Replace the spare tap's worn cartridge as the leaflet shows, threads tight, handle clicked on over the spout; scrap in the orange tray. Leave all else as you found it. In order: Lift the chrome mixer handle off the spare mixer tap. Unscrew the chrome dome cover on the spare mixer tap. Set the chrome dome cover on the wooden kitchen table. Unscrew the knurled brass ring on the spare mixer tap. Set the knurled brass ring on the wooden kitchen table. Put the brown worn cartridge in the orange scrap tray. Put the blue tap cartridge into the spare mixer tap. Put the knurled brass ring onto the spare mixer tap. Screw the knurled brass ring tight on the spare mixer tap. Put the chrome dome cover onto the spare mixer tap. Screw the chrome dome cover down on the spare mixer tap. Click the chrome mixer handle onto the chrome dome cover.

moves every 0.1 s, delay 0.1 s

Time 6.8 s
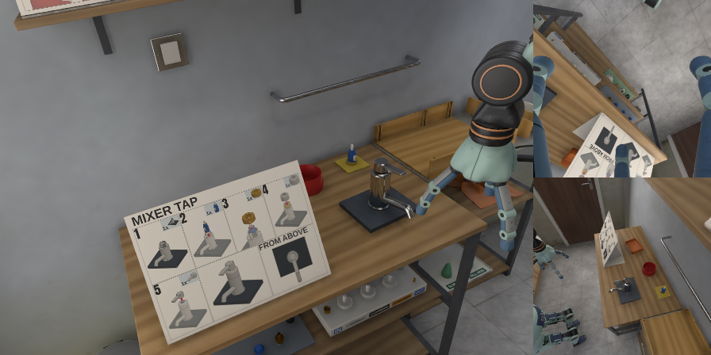C534 R579618382501600500430500428142t500418647i571541647m429541647e644521337

hold
B502501499
B506505495
B511510491
B518515487
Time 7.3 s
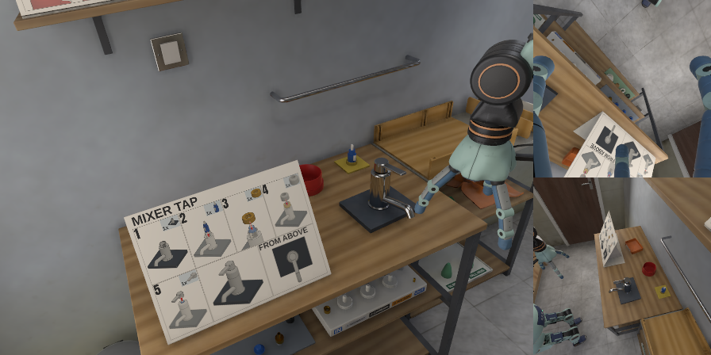C534 R577618384500600500429500429142t500418647i571541647m429541647e641521337

B524520482
B528523478
B532526475
B537530472
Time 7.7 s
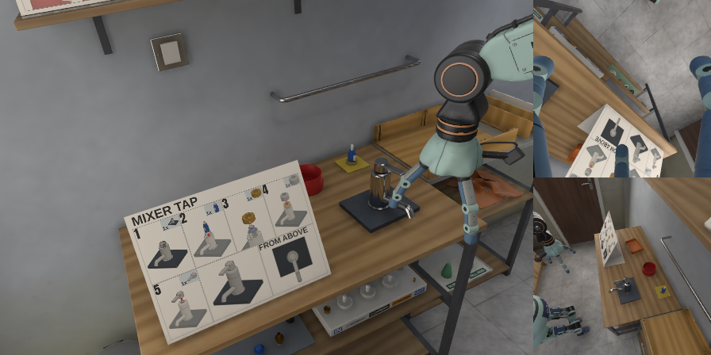C534 R565618389500600500425500434142t500418647i571541647m429541647e626521339

B540532470
B542533468
B542534467
B544535467
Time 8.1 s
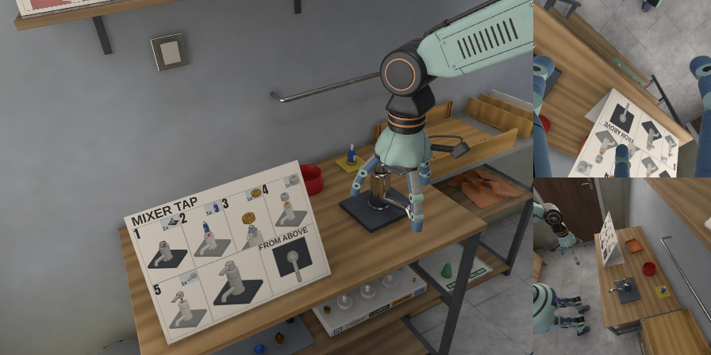C534 R547618400500600500419500441142t500418647i571541647m429541647e603521344

B543535467
B543535467
B540532469
B538530471
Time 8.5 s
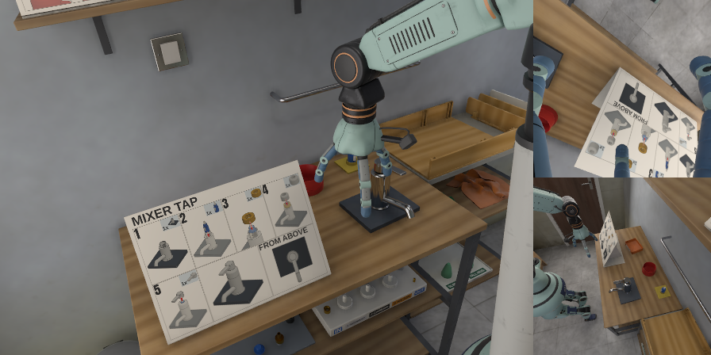C534 R530619412500600500414500450142t500418647i571541647m429541647e581521351

B534528474
B530525477
B526521480
B520516484
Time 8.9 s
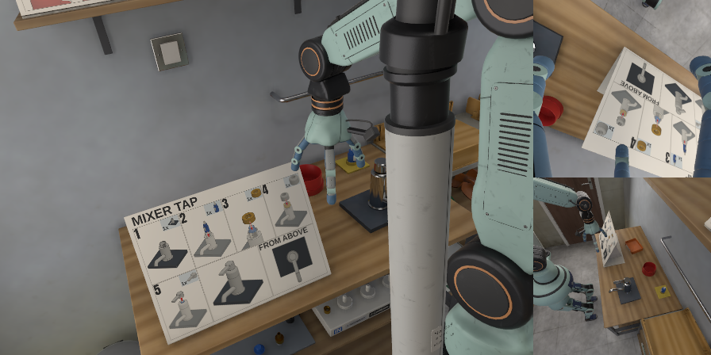C534 R519619423500600500410500456142t500418647i571541647m429541647e565521358

B514512489
B508507494
hold
hold
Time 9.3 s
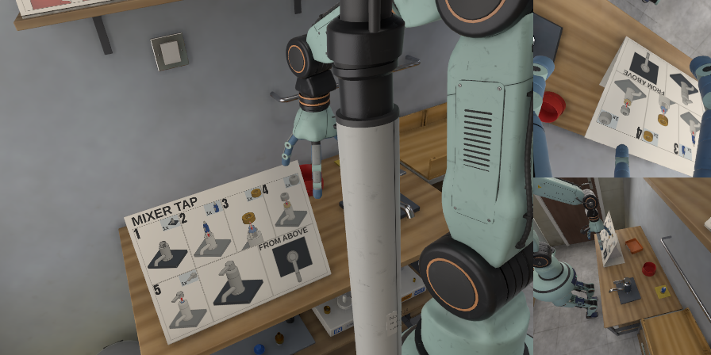C534 R515619426501600500409500458142t500418647i571541647m429541647e560521360

hold
B501498500
B502492500
B502483500
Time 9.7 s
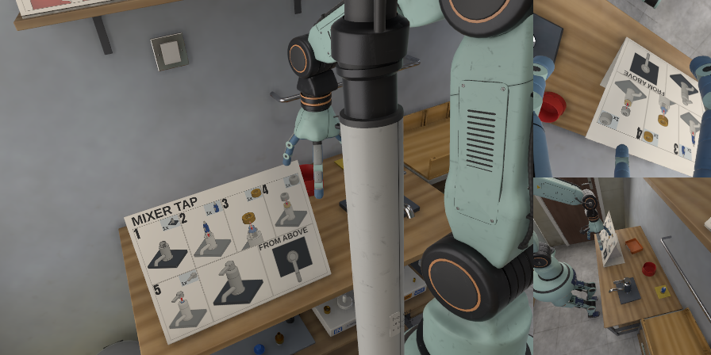C534 R516618426501600500409500458142t500418647i571541647m429541647e561521361

B502476500
B503472500
B503469500
B503470500
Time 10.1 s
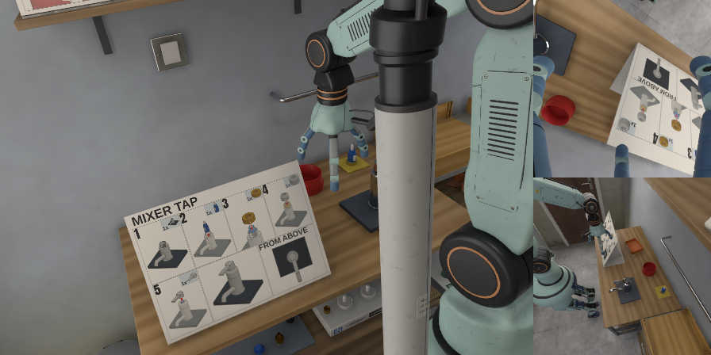C534 R527618433500600500409500458142t500418647i571541647m429541647e572521367

B503473500
B502478500
B501485500
B501492500
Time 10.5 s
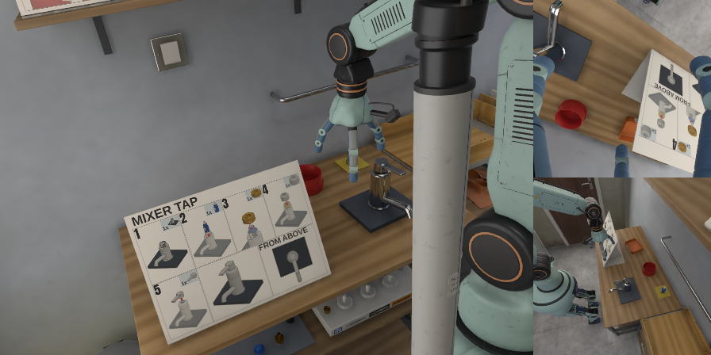C534 R536618438500600500409500458142t500418647i571541647m429541647e580521372

hold
hold
hold
hold
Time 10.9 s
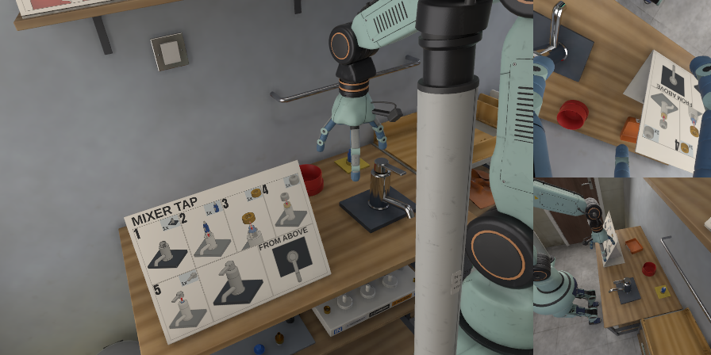C534 R536618438500600500409500458142t500418647i571541647m429541647e581521372

hold
hold
hold
R508505512500504500500t500508500i493496500m507496500
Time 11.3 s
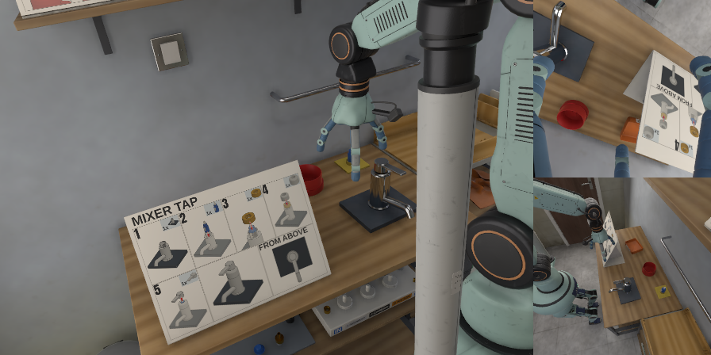C534 R536618438500600500409500458142t500418647i571541647m429541647e581521372

R518511525500509500500t500512500i490494500m510494500
R526516537500512500500t500511500i490494500m510494500
R531519543500514500500t500509499i491495499m509495499
R533521546501516500500t500506500i491495500m509495500
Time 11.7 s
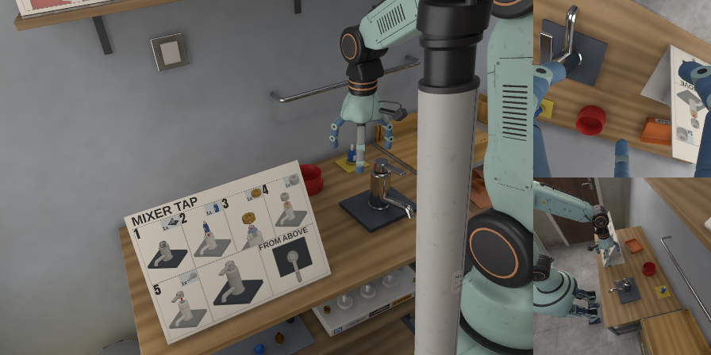C534 R546625453500600499403499474121t500431647i559534647m441534647e577523382

R533520546501516499500t500505500i490495500m510495500
R533520546501516499500t500505500i490494500m510494500
R530519543501515500500t500507500i490494500m510494500
R524515534501512500500t500508500i490494500m510494500
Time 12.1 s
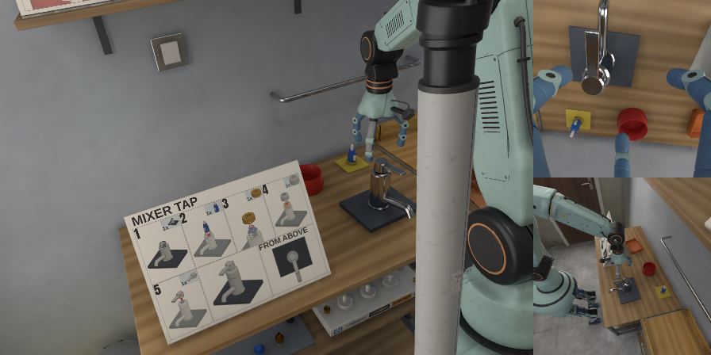C534 R559633473499600499400499497099t500438647i548528647m452528647e575529399

R518511524501509499500t500508500i490494500m510494500
R509506512t500508500i490494500m510494500
Rt500508500i490494500m510494500
R500500500t500509500i495497500m505497500
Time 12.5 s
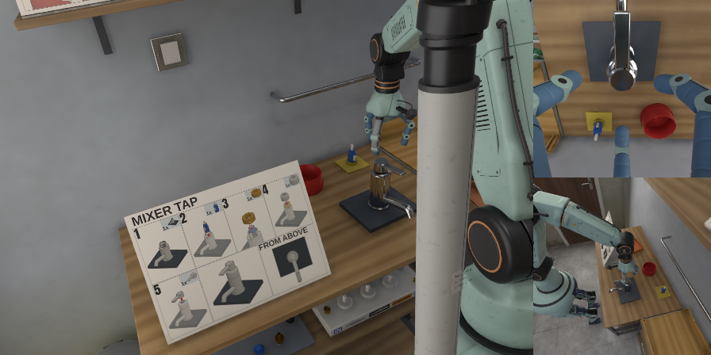C534 R564637480500600499400500505074t500448647i536521647m464521647e576532405

Rt500511500i495497500m505497500
Rt500512500i496498500m504498500
Rt500505500i498499500m502499500
Rt500505499i490494498m510494498
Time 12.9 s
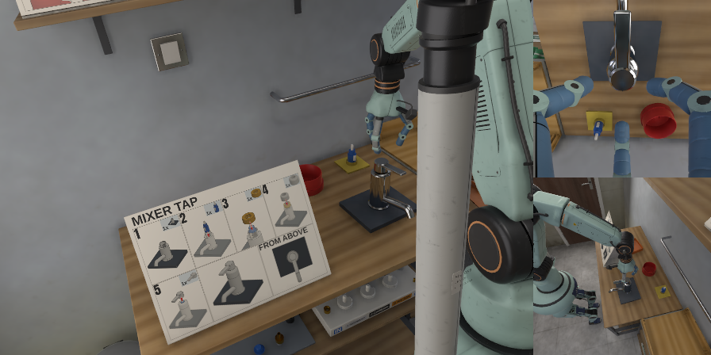C534 R564637480500600500400500505059t500461647i531518647m469518647e576532404

R500501500t500504500i499499500m501499500
R500511500t500508498i491495497m509495497
R500523500t500503500i503502500m497502500
R499528500500501500500
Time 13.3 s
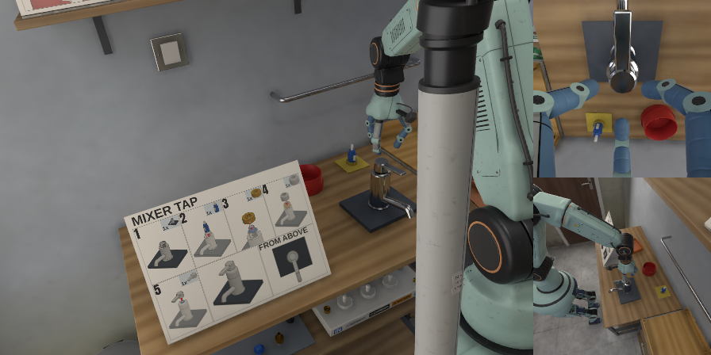C534 R564642480500600500400500505045t500466646i525515645m475515645e575533407

R499528500
R500527500
R500525499i501501501m499501501
R500515500
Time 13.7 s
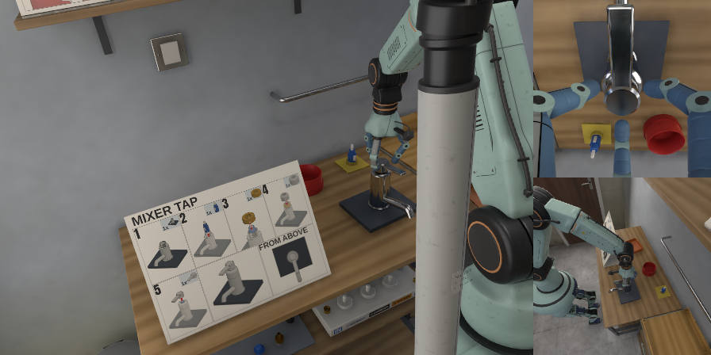C534 R564653479500600500400500506053t500465646i530517646m470517646e574536412

hold
hold
Rt500505500i495497500m505497500
Rt500511501i489494500m511494500
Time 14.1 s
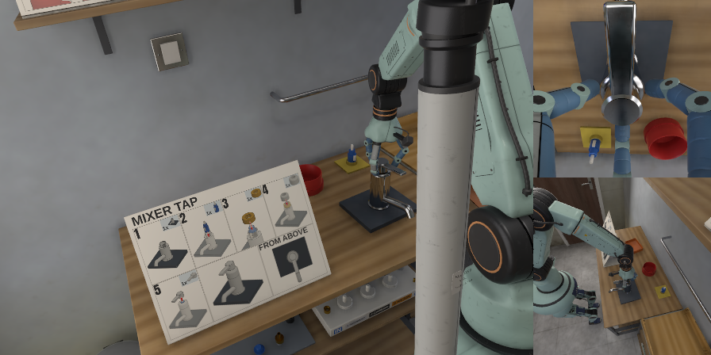C534 R564654480500600500400500506052t500466646i530517647m470517647e574537413

Rt500511501i490494500m510494500
Rt500504499i494496498m506496498
Rt500511495i485491493m515491493
Rt500518491i476486486m522487487
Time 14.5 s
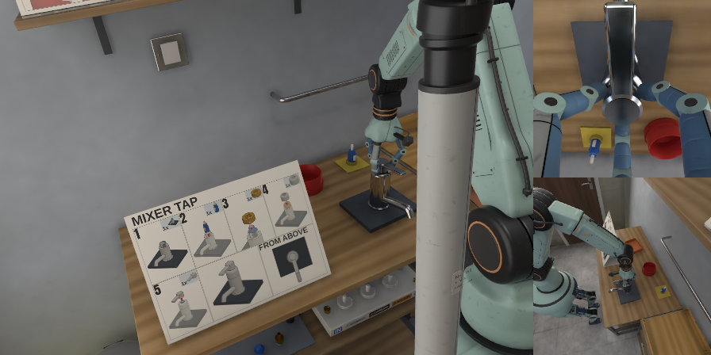C534 R564655480500600500400500506036t500473647i522513647m478513646e574537413

Rt500519491m523487487
Rt500521490i474484484m525486485
Rt500522489i473483483m526485484
Rt500522489
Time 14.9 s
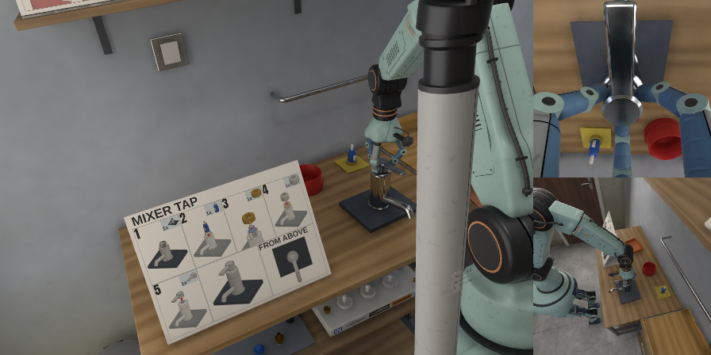C534 R564655480500600500400500506033t500475646i521513646m480512646e574537413

Ri472482482m526484483
hold
Rt500523489m527484483
R500498499t500520491i475483485m524486486
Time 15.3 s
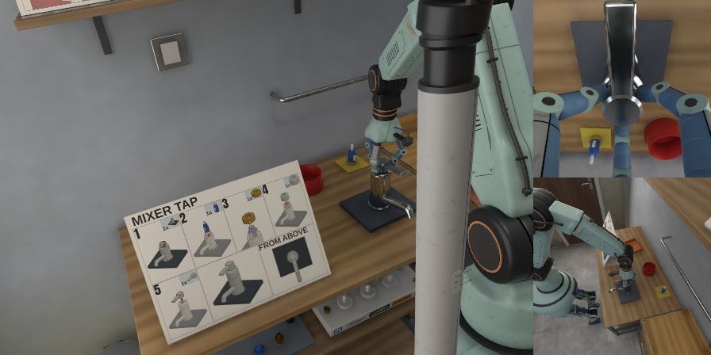C534 R564655480500600500400500506033t500475646i521513646m480512646e574537413

Rt500518492i478485487m521488488
Rt500519492i476484486m523487487
Rt500522490i473482483m526485484
Rt500524488i470480480m528484481
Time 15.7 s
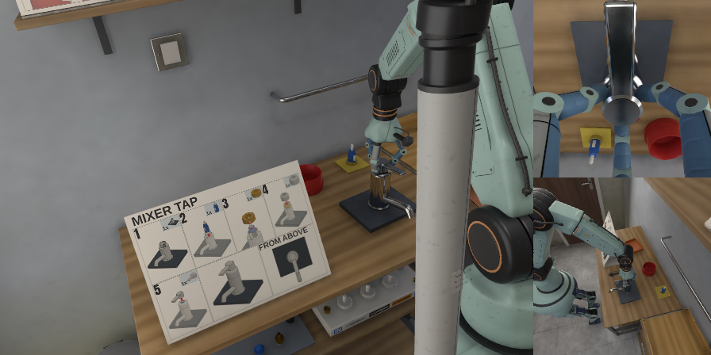C534 R564655480500600500400500506033t500474646i521513646m480512646e574537413

Rt500525487i469480479m530483480
R500497499i470480479m529483481
R500495499
R500494499
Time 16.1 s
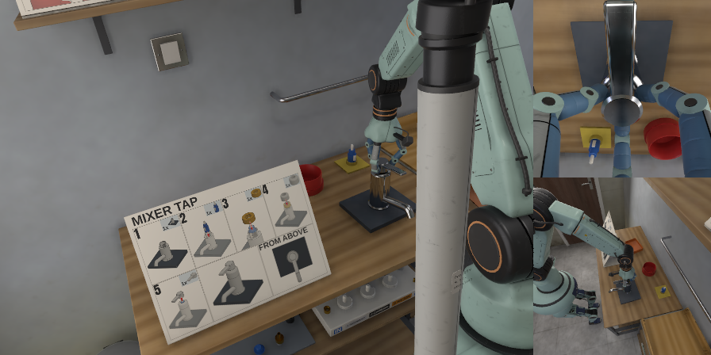C534 R564654479500600500400500506033t500475646i521513646m480512645e574536412

R500496500
R500496500t500523489i473481482m526485484
R500495500t500522490i474481483m525486485
R500493500t500517492i479484487m520489489
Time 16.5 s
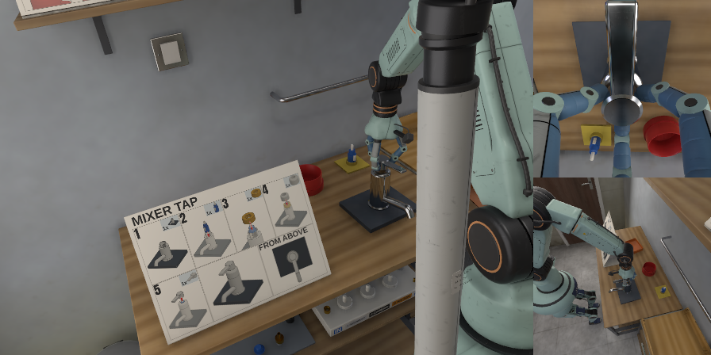C534 R564652479500600500400500506033t500475646i521513646m480512645e574536411

R500490500
R500491500t500518492
R500495500t500519492i478484487
Rt500522489i474482483m524486485
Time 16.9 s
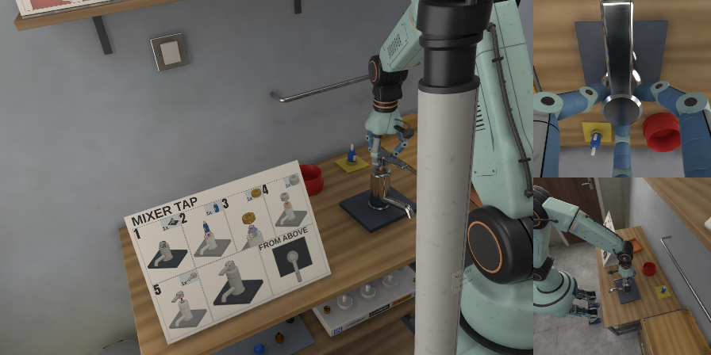C534 R564649479500600500400500506034t500474646i522512646m480512645e574535410

Rt500525488i471481480m527484483
Rt500528486i468479477m530483480
hold
Rm529483480
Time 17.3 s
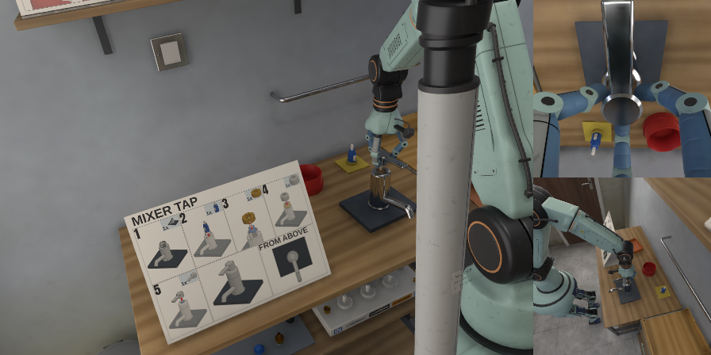C534 R564649479500600500400500506033t500474646i522512646m481511645e574535410

R500500500m529483481
R500501500
hold
hold
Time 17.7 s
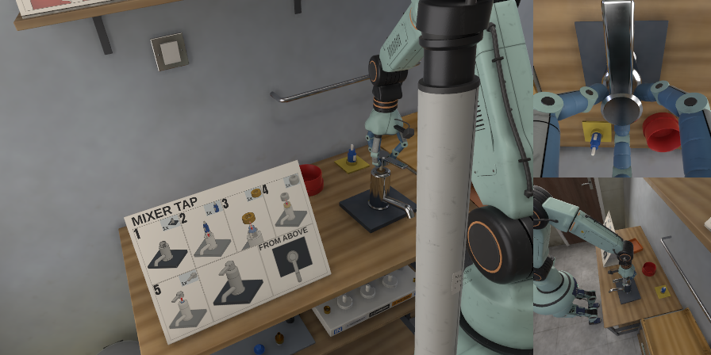C534 R564649479500600500400500506033t500474646i522512646m481511645e574535410

Rt500527486m528483481
R499497499
R495489495
R488482489
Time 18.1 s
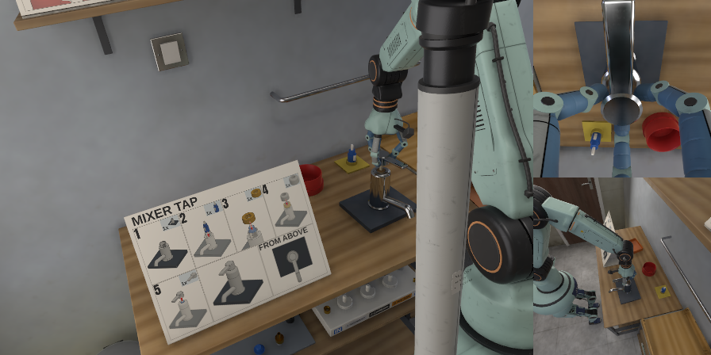C534 R563647479500600500400500506033t500474646i522512646m481511645e574534408

R477491475
R466504462
R462511457
R463513458
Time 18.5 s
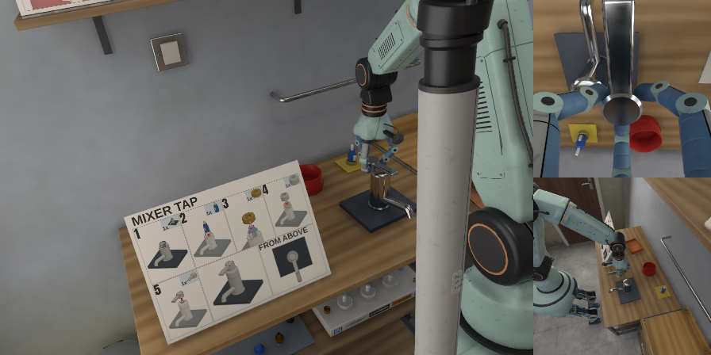C534 R551647464501600500400501506033t500474646i522512646m481511645e571530399

R465522460
R469532464
R478543475
R486551484
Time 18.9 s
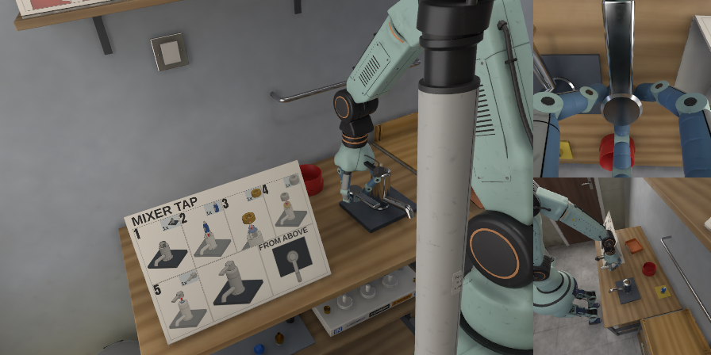C534 R538661449501600500400501506033t500474646i522512646m481511645e565531400

R493555492
R497554496500500501500
R499544498
R499532500
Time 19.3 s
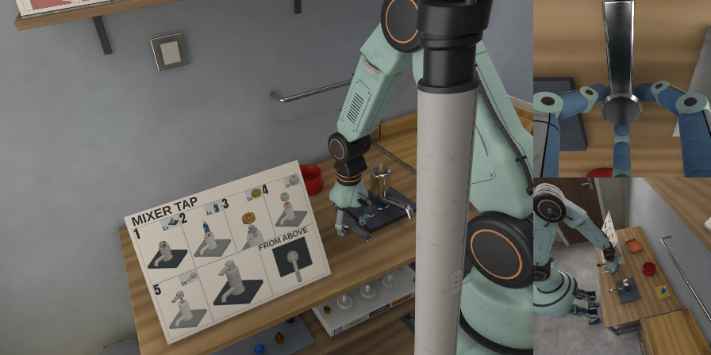C534 R536683446500600500400500506033t500474646i522512646m481511645e556542413

R500523500
R500517500
R500510500i469478477m528484482
hold
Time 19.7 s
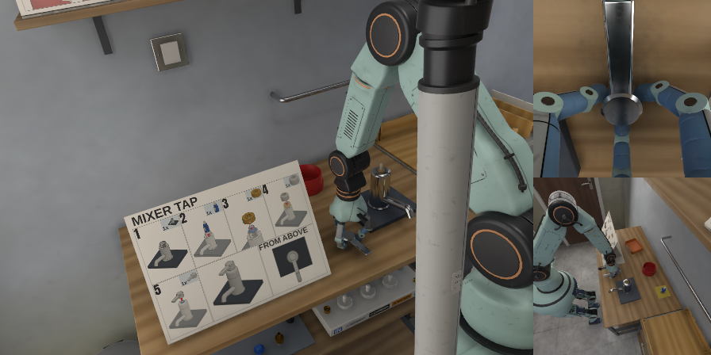C534 R536691446500600500400500506033t500474646i522512646m481511645e553547418

hold
Rt500521490i475483484m521487488
Rt500508497i491493496m508495497
Rt500499500i501500500m499500500
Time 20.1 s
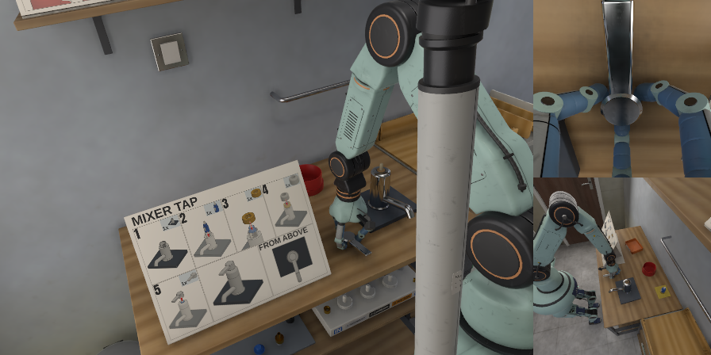C534 R536691446500600500400500506034t500473646i522512646m480511645e553547418

Rt500497500i503501500m498502500
Rt500496500i504502500m496502500
Rt500492500i508505500m491505500
Rt500491501i509506501m491505501
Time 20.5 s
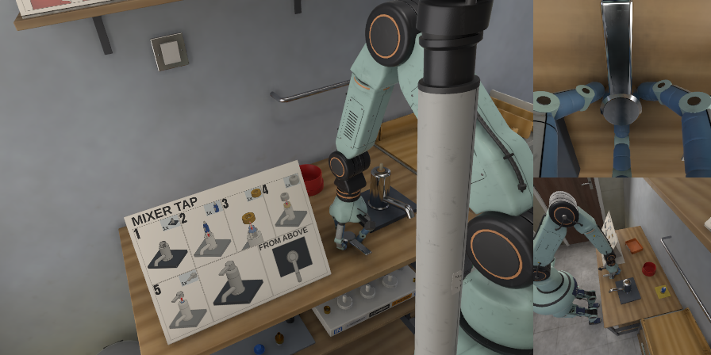C534 R536691446500600500400500506043t500469646i525514646m476513646e553547418

Rt500492501i508506501m494504501
R500498500t500494501i506505501
R500485500500501500500t500496500
R500469500500506500500t500497500i503502500
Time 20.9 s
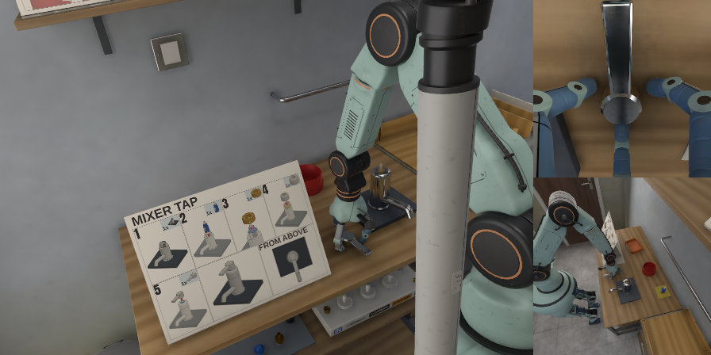C534 R536688446500600500400500507059t500460647i533520647m470517647e554545416

R501463501500523500500t500499500m499501500
R501464501500541500500m496502500
R501466502500550500500t500499500i501500500m494503500
R501467502500552501500i501500500m495503500
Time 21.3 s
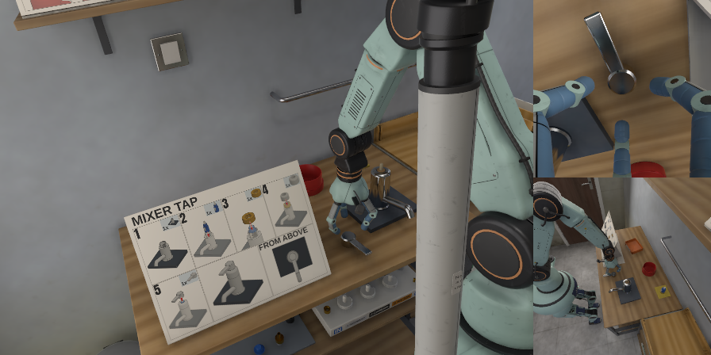C534 R536672446500600501417500556064t500459647i535521647m467519647e560536406

R502468502499552501500
R502468502499553500500
R504471504499551500500
R506474507500551500500
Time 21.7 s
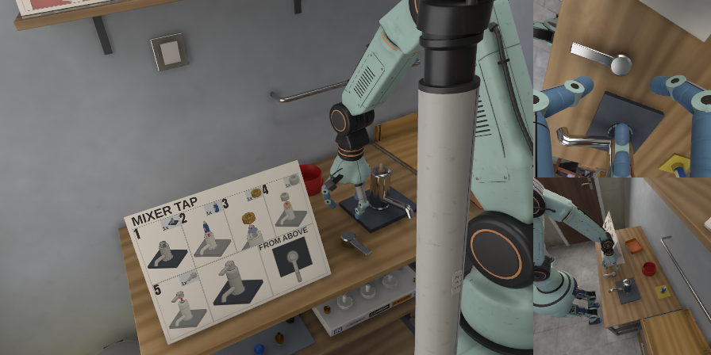C534 R537658447500600500482500598067t500458647i535521647m464521647e566530398

R509478511500552500500
R513482514500552500500
R516487517500553500500
R519491521500553501500
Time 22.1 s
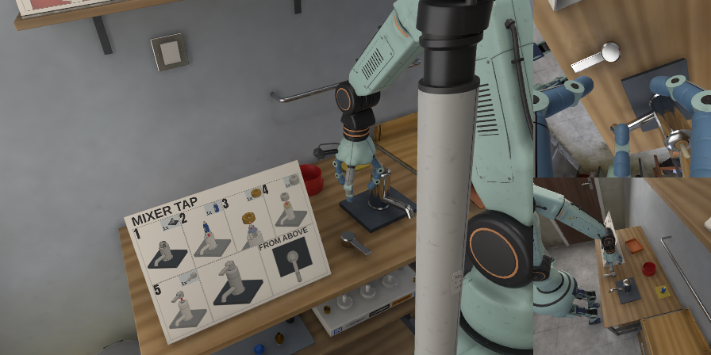C534 R543650454500600501558500581067t500458647i536521647m464521647e570528395

R520494523500551501500
R522494524499552500500
R522495524500552500500
R521495524500551500500
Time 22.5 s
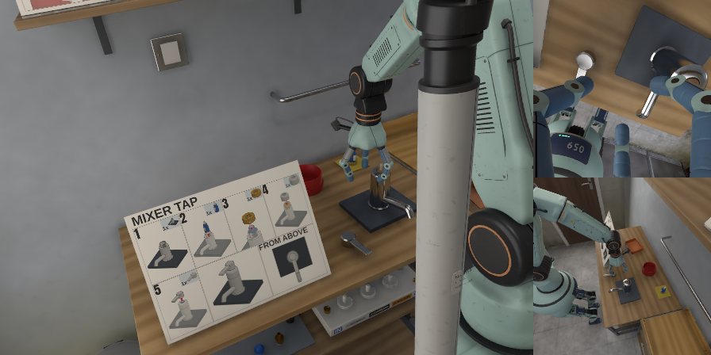C534 R551647464499600500599501515067t500458647i536521647m464521647e572530400

R521494524500552500500
R522495524500553499500
R522496524500552499500
R519498522500550500500
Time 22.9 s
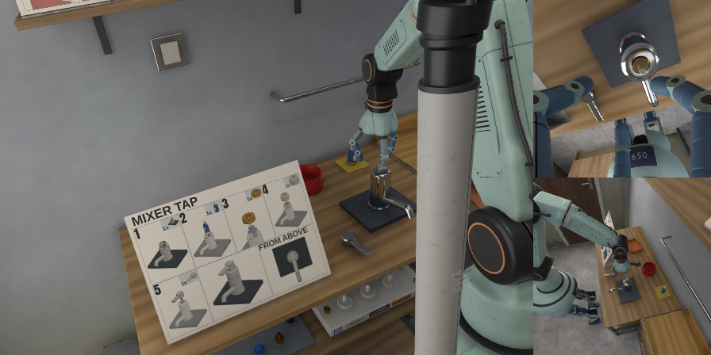C534 R561645475500600500580500440067t500458647i536521647m464521647e574532405

R513505515501545500500
R506513506501536500500
R501510501500520500500
R500504500
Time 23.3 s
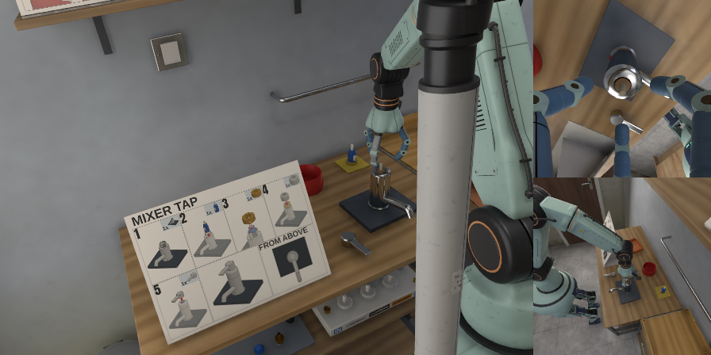C534 R564648479499600500539500408067t500458647i536521647m464521647e575535409

R500500500500501499500
hold
hold
R500509500
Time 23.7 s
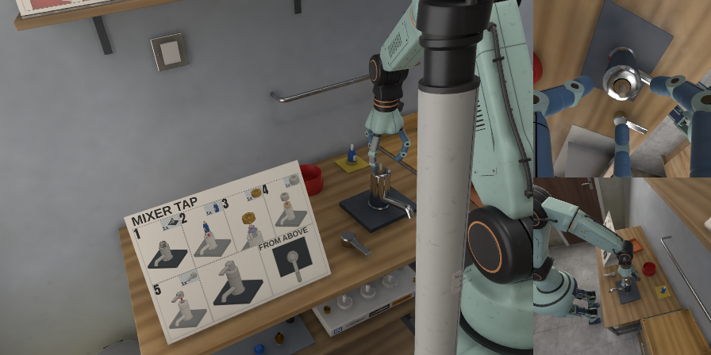C534 R564648479500600500538500408067t500458647i536521647m464521647e575535410

R500518500
R500522500
R500521500
R500521500
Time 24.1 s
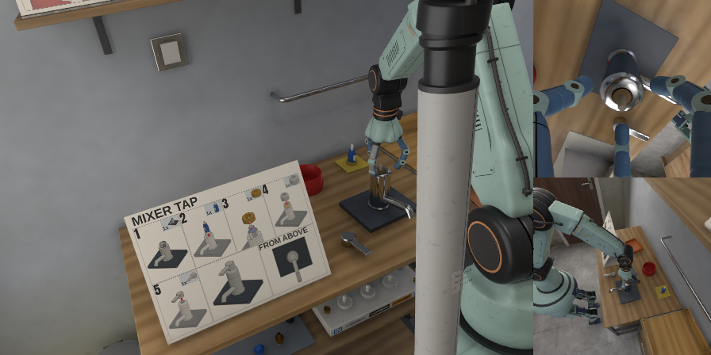C534 R564657479500600500538500408067t500458647i536521647m464521647e574538414

R500518500
R500510500
hold
R500500500
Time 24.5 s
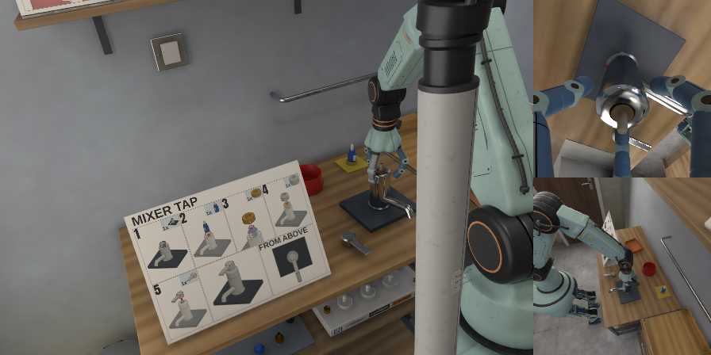C534 R564662479500600500538500408067t500458647i536521647m464521647e573540416

Rt500506500i495497500m505497500
Rt500502500i497498500m503498500
R500500500t500510498i488493497m512493497
Rt500505500i496497500m504497500
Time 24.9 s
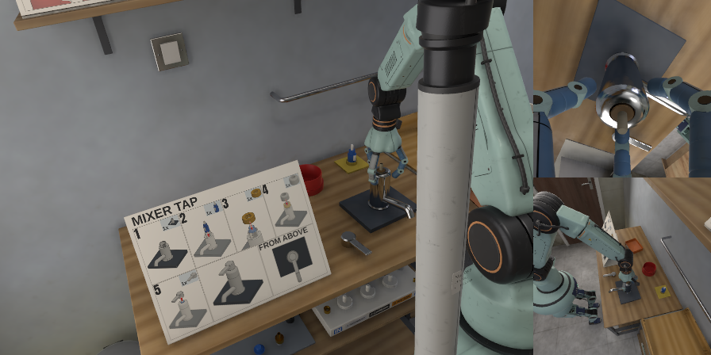C534 R564662479500600500538500408057t500462647i531518646m468518646e573540416

Rt500505500i496498500m504498500
R500500500t500501500
Rt500509497i487493496m513493496
Rt500517494i477487490m523487490
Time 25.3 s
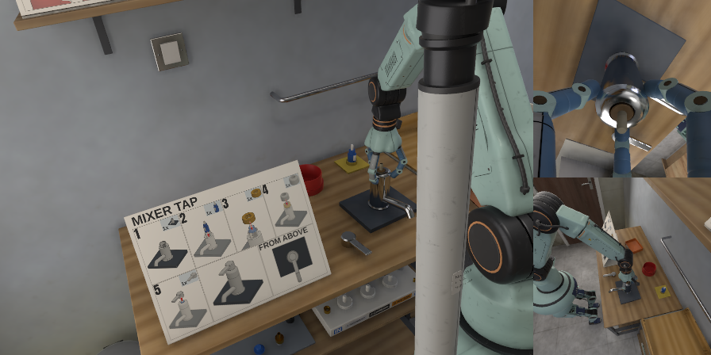C534 R564662479500600500538500408051t500466646i529516646m471517646e573540416

Rt500521492i473485487m527485487
hold
hold
R500500500500486500500
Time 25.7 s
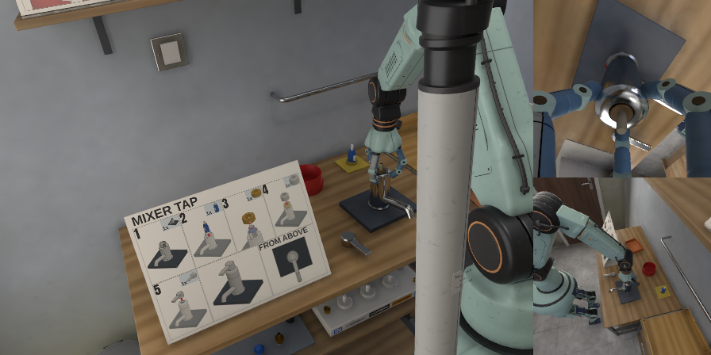C534 R564662479500600500538500408048t500468646i527516646m472516646e573540416

R500500500500471500500
R499500500500459500500
R499500500500451500500i478483488m528488488
R499500500500447500500
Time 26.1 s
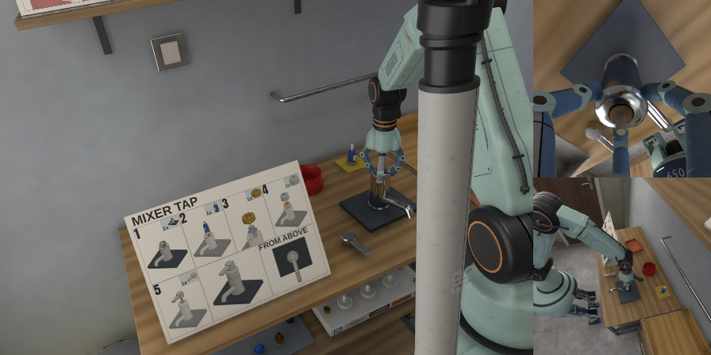C534 R564662479500600500582500443048t500468646i526516646m471516646e573540417

R499500500500447500500
R500500500500446500500
R500500500501446500500
R500500500501446500500
